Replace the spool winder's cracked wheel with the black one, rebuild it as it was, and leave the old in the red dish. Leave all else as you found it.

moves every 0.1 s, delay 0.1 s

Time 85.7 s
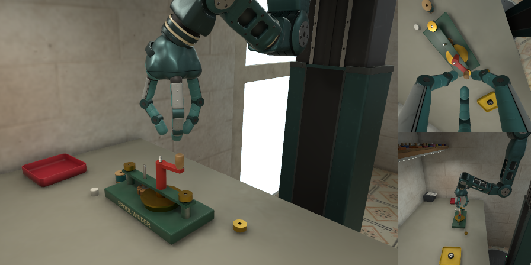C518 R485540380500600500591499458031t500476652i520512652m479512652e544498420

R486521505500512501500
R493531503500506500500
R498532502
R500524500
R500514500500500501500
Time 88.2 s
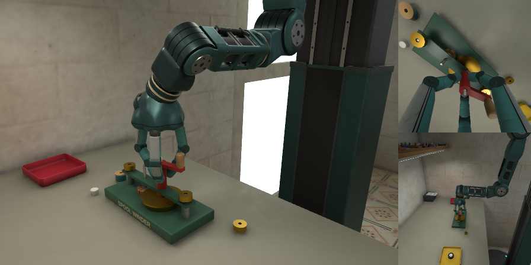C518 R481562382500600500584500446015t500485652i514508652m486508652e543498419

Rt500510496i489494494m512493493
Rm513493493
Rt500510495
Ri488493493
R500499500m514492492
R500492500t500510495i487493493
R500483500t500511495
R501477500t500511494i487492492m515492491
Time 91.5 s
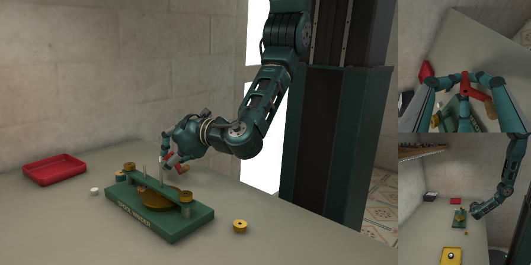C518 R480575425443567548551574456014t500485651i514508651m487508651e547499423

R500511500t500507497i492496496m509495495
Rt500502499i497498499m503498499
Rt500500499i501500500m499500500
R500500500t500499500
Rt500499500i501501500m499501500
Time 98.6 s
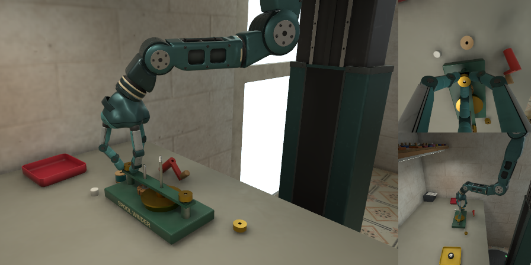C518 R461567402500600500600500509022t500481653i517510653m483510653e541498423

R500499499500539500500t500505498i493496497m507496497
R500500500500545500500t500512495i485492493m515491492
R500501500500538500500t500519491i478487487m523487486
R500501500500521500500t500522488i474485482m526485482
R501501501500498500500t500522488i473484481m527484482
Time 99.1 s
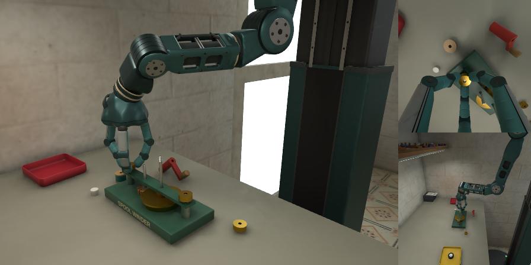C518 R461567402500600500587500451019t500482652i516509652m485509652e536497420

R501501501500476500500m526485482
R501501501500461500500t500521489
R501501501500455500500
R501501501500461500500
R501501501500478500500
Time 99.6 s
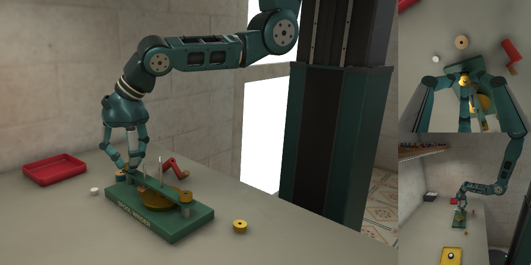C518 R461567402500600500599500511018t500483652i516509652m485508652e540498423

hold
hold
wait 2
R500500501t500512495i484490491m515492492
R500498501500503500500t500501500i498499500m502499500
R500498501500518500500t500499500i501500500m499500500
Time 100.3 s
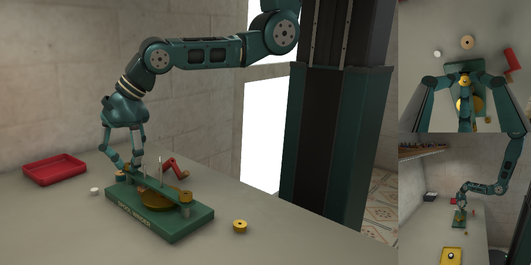C518 R461566402500600500600500509021t500481653i516509653m484509653e541498424

R501499501500534500500t500499500i501501500m499500500
R500500500500545500500t500499499i502501499m499501499
R500500500500553500500t500499499i502501500m499501499
R500500499500560500500t500498499i503502500m498501499
R499499499501563500500
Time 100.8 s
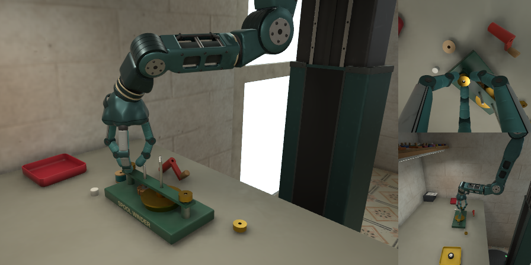C518 R462566402500600499577499437026t500478652i518511652m482511652e534497419

R498499499501564500500
R498500499500564500500m499501500
R500500499500564500500t500502501i497498500m502499501
R500499500500563499500t500503501i496498500
R500499501500555499500t500504500m503498500
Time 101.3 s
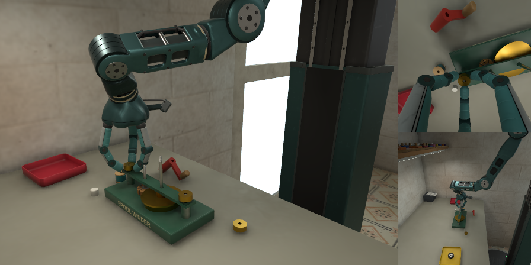C518 R461566402499600500466500406025t500479653i517510652m482510653e515490411

R500501501500533499500t500505500i496498500m504498500
R500502500500505499500t500505500i499500500m502499500
R500501500500472500500t500504498i493496497m507496497
R500501499499449500500t500512493i483490490m517490490
R500501499500438500500t500520488i473485482m526485482
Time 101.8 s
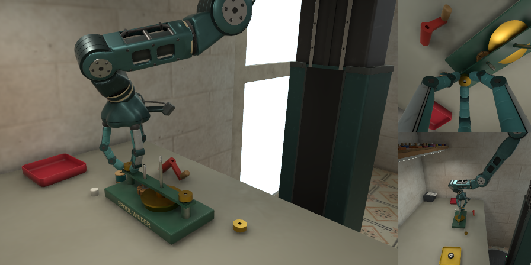C518 R461567402501600500494500400020t500482652i516509652m484509652e516490411

R500500500500436500500t500521488i473485482m526485482
R500500500500436501500
R500500500500436501500i475486483
R500499500499436501500
R500499500499439501500
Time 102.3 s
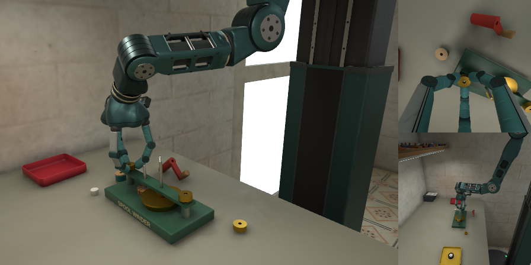C518 R461567402501600500582499442019t500482652i515509652m485509651e534497419

R500500500500445501500
R500500500500451501500
R500499500500462501500
R499499500500480501500
hold
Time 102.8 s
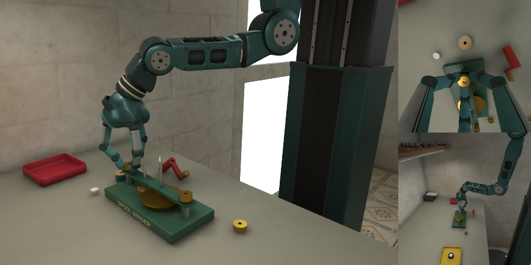C518 R461567402500600500599500512019t500482651i515509652m485509651e541498424

hold
R500498499t500517491i479488487m521488487
R500497499499503500500t500506497i492495496m508495496
R500498499499518500500t500499500i501500500m499500500
R500498500500534500500t500499500
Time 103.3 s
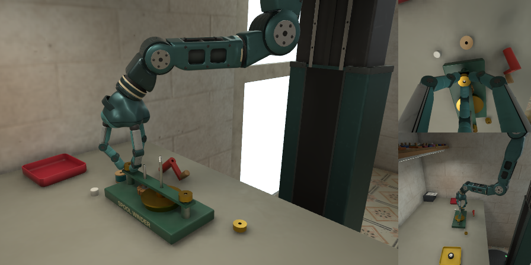C518 R461566402500600500600500504021t500481652i516509652m484509652e541498423

R500498499501545500500t500499500i501501500m499501500
R500499500501554499500t500498500i501501500m499501500
R500500500500560499500t500498499i502501499m498501499
R500501500500563500500
R500500500500564500500t500499500i502501500m498501500
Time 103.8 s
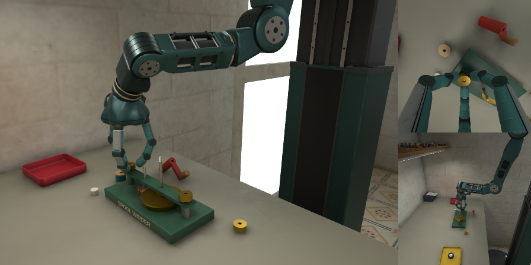C518 R461566402500600500552500415027t500478651i518511651m481511651e530496417

R500500500501564500500t500499501i502501501m498501501
R500500500500563499500t500501501i499499501m501499501
R500500500500563499500t500503501i497498501m503498501
R500500500500556499500t500504500
R500500500501533499500t500505500i496498500m504497500
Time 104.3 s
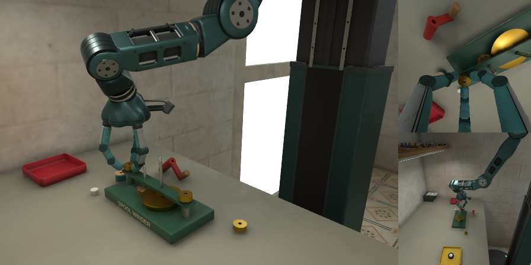C518 R461566402500600500452500412024t500480653i517510653m482510653e512488410

R500501500500504499500t500502499i498499499m502499499
R500501500499472500500t500504498i494497497m506497497
R500501500499449500500t500507496i490494494m510494494
R501501500500438500500t500509496i489494494m511494494
R501500500500436501500m510494495
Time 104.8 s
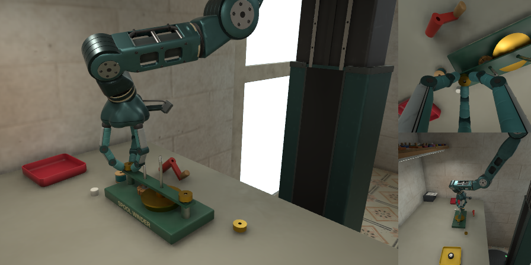C518 R461567402501600499506499400020t500481652i516509652m484509652e519492412

R501500500500436501500i490494495
R501500500500437501500
R501500500500437501500
R501500500500438501500
R501500500500444501500
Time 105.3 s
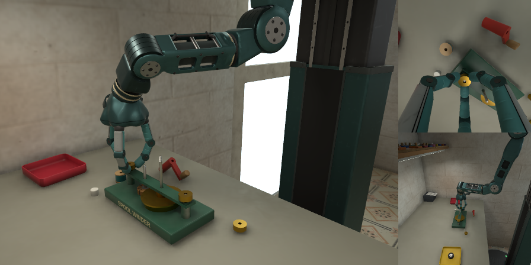C518 R461566402501600501595500470020t500481652i516509652m484509652e536497421

R501500500499451501500
R500499500499463501500t500504499i495497498m505497498
R500498500499480501500t500501500i499500500m501500500
R500498500499502500500t500499500i501500500m499500500
R500499500500524500500t500499500i501501500m499501500
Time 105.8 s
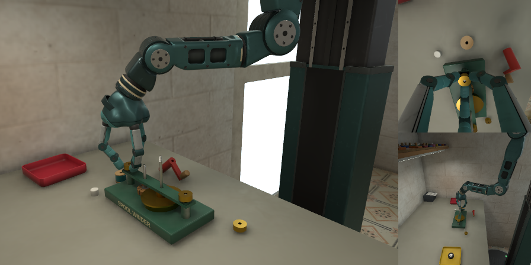C518 R461566402500600500600500509023t500480653i517510652m483510653e541498424

R500499500500539500500t500498499i502501499m498501499
R501500500500549500500t500498499i502501499m498501499
R500500499500557500500
R499500499500562500500i502501500m498501500
R498499499500563500500
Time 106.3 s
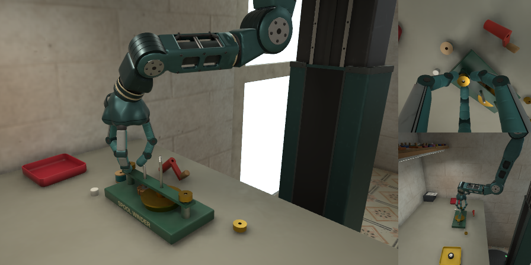C518 R461566402500600500571500430028t500477652i519511651m481511652e532496418

R499500499500563500500t500499501i502501501
R499500499500563499500m499501501
R500500500500564499500t500504501i497498501m503498501
R500499500500563499500t500505500
R500500501500548499500t500505500i496498500m504498500
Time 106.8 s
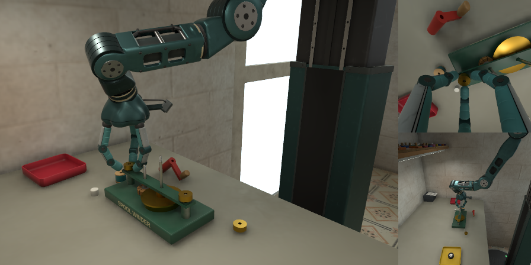C518 R461566402499600500459500409024t500480653i518510653m482510653e514489410

R500501501500523499500t500506500i495497500m505497500
R500502500500491500500t500502499i497498499m503498499
R500501499500461500500t500505497i493496496m507496496
R501501499500442500500t500506496i491495495m509495495
R501500500500436500500t500508496i491495495m509495495
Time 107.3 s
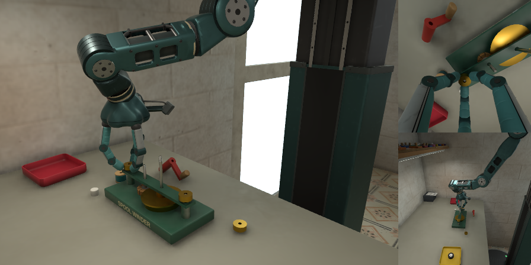C518 R461567402500600500492500400021t500481652i516509652m484509652e517490411

R501500500500436500500i491495495m510494495
R501500500500436501500i490494495
R501500500500436501500t500508496
R501500500500435501500
R501500500500440501500
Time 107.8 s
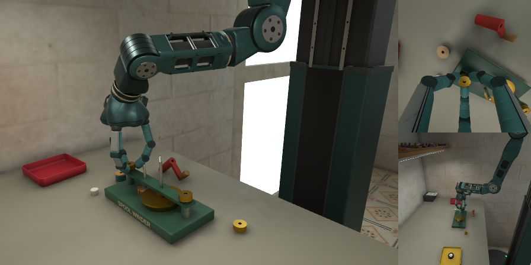C518 R461567402501600500591499459020t500481652i516509652m484509652e535497420

R500500500500447501500
R500500500499453501500
R500499500499468501500
hold
R499499500500497501500
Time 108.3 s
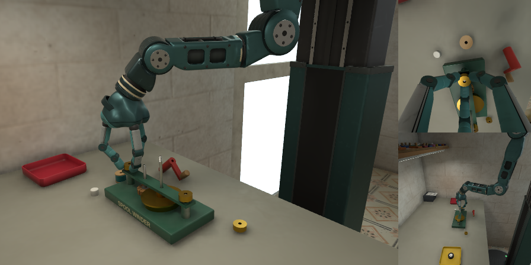C518 R461567402500600500599500513020t500482652i516509652m484509652e541498424

hold
hold
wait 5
R500498500t500505498i494496497m506496497
R500497500500503500500t500501500i499499500m501499500
R500497500500518500500t500499500i501500500m499500500
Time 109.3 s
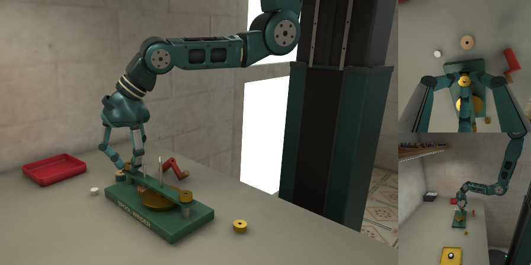C518 R461566402500600500600500509022t500481652i517510653m483510653e541498424

R500498500500534500500t500499500i501501500m499501500
R500499500500545500500t500498499i502501499m499501499
R501500500500554499500t500498499i502501499m498501499
R500500499500560500500t500497500m498501500
R499500499500563500500t500498500i502501500m498501500
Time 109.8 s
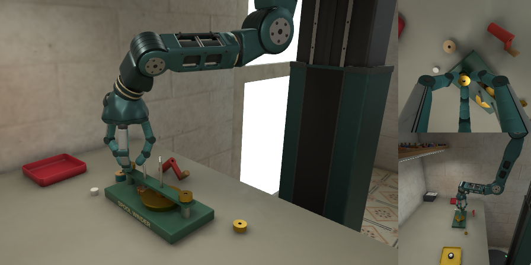C518 R461566402500600500570500428028t500477652i519511652m481511652e533497419

R499501500500563500500t500498501i502501501m498501501
R499500500500564499500
R500500500500563499500t500502501i498499501m503498501
R500499500500563499500t500504500i496498500m504497500
R500500500500556499500t500505500i495497500m505497500
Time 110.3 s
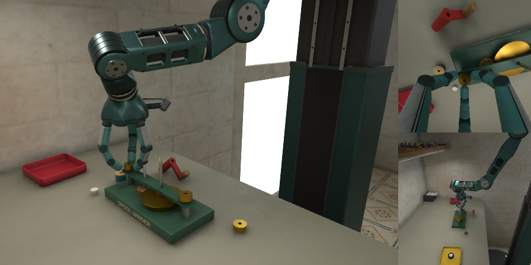C518 R461566402499600500477499403027t500478653i519511653m482510653e515490411

R500501500500534499500t500505500i495497500m505497500
R500502500500505499500t500503500i499500500m501499500
R501502500500472500500t500503498i496497497m505497497
R501501500500448500500t500506497i491495495m509495495
R501500500500437500500t500509496i488493494m512493494
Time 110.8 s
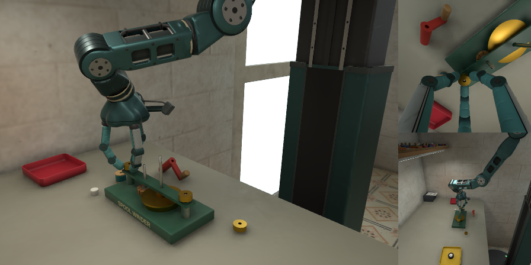C518 R461566402500600500483500401021t500481652i516509652m485509653e516490411

R500500500500436500500m511494494
R500500501500436501500i490494495
R500500501500436501500
R501500501500436501500t500508496
R500500501500438501500
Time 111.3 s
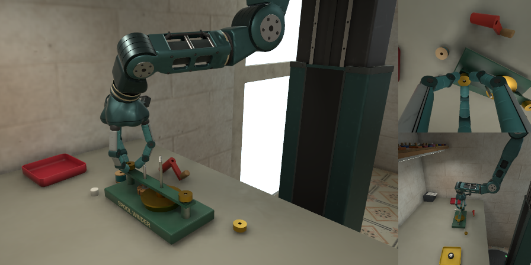C518 R461566402501600500587499451020t500481652i516509652m485509652e534497419

R500500501500445501500
R500500501499451501500
R499500500499462501500
R499499500499480501500
hold
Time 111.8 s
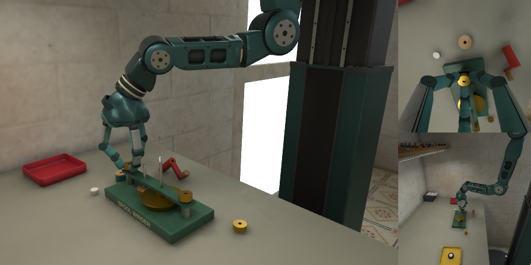C518 R461566402500600500599500512020t500481652i516509652m485509652e541498424

R498500500
hold
hold
R499498500t500506497i492495496m508495496
R499498500500503500500t500502499i497498499m503498499
R499498500500518500500t500499500i501500500m499500500
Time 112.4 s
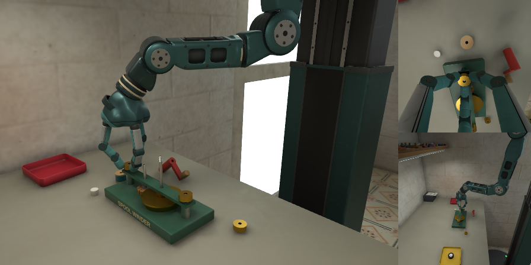C518 R461566402500600500599500511021t500481652i516509652m485509652e541498424

R499498500500534500500t500499500i501501500
R500499500500545500500t500498500i502501500m499501500
R500500500500553500500t500498500i502501500m499501499
R500500499500560500500t500497500i503502500m498501499
R499500499500563500500i502501500
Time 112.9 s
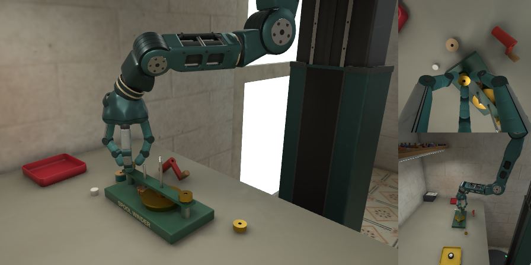C518 R461566402500600499577500437027t500478652i519511652m482510652e534497419

R499500499501564500500t500499500i502501500m497502500
R499500500501564499500
R500500500500564499500t500503500i497498500m503498500
R500500500499563499500t500504500i496498500
R500500500500556499500t500504500i496498500m504498500
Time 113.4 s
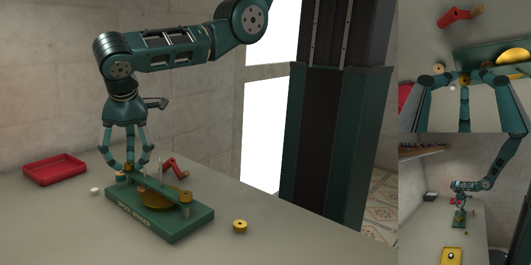C518 R461566402499600500487500401028t500478652i519511652m481511652e515490411

R500500500500534499500t500504500i496497500m504498500
R500501500500504500500t500499500i498499500m504498500
R500501500500472500500t500501499i497498498m502499499
R500501500500449500500t500505498i493496496m506497497
R501501500500438500500t500508497i491494495m507496496
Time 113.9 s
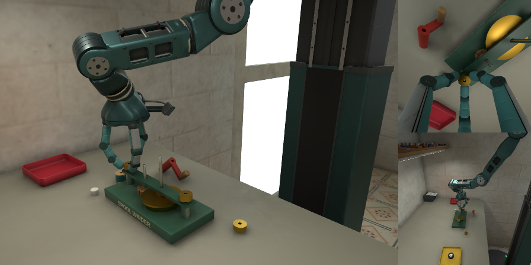C518 R461566402500600500473500404023t500479652i517510653m484509653e515490411

R501500500500436500500t500508497i490494495m509495495
R501500500500436500500t500508497i489494495m509494495
R501500501500436501500
R501500501500436501500
R501500501500438501500
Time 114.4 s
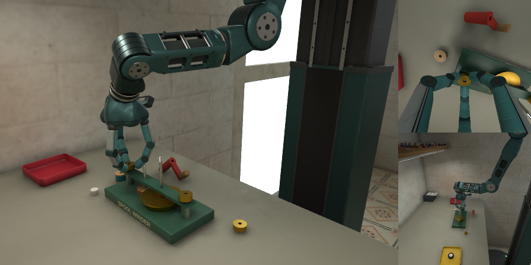C518 R461566402501600500581499442020t500481652i516509652m485509652e534497419

R500500501499445501500
R500500501499451501500
R499499501499462501500t500504498i494496497m505497497
R499498501499479501500t500501500i499500500m501500500
R499498500499501501500t500499500i501500500m499500500
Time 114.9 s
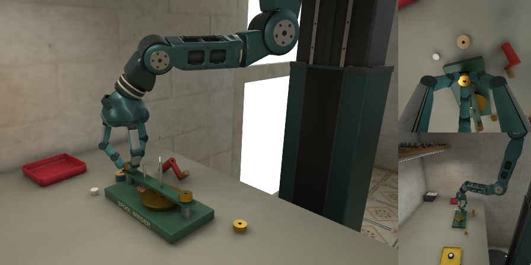C518 R461566402500600500599499511021t500481652i516509652m484509652e541498424

R500498500500524500500t500498500i502501500m499500500
R500499500500539500500t500498500m499501500
R500500500500549500500t500498500i502501500m498501500
R500500499500557500500t500498500i502501500
R499500499500562500500i503502500m498501500
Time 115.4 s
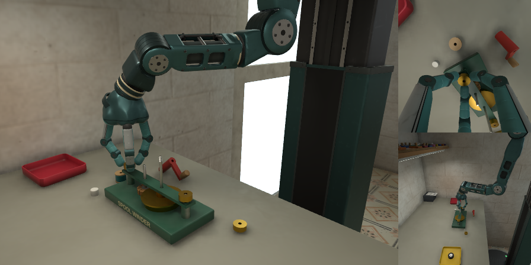C518 R461566402500600500585499447027t500477652i518511652m481511652e535497420

R498500499500563500500
R499500499500563500500t500499500m498501500
R499499500500563500500t500501500i499500500m501500500
R500500500500564499500t500505500i496498500m504498500
R500500500500564499500
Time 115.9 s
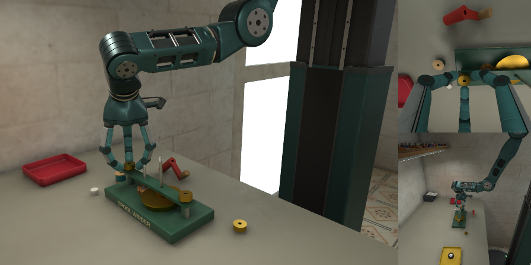C518 R461566402499600500501500400030t500477652i520512652m480511652e517491411

R500500500501548499500t500505500i496498500m504498500
R500501501500523499500t500499500i496498500m504497500
R500501500500490499500t500499500i496497500m500500499
R501501500499461500500t500504498i496498498m504497498
R501501500500443500500t500508497i492495495m508495495
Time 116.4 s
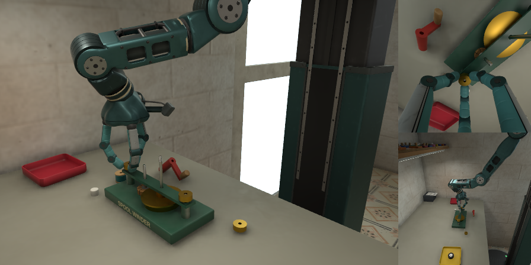C518 R461566402500600500471500404022t500479653i516509653m484509652e513489410

R501500501500437500500t500511496i489494494m511494495
R500500501500436500500
R500500501500436501500
R501500501500436501500
R500500501500436501500
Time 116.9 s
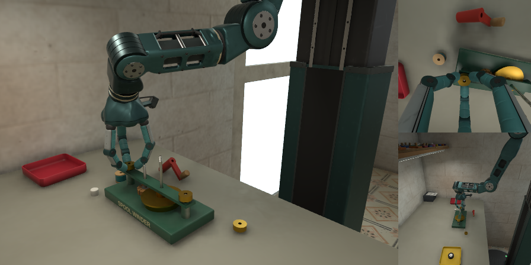C518 R461566402501600500573499432020t500481652i516509652m485509652e532496418

R500500501500441501500
R500500501499448501500
R499500501499453501500
R498500500499468501500
hold
